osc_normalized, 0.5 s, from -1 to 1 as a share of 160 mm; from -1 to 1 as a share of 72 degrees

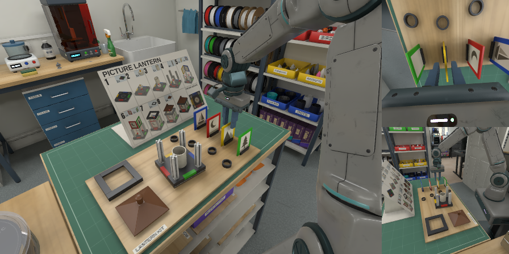R 527 -131 97, 1 -1 -100, 96 29 1, 24. Camera 49 236 492, 75 -34 -57, -43 -90 -2

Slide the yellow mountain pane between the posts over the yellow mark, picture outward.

[0.001, 0.002, -0.068, 0.000, 0.000, 0.000, 0.56]
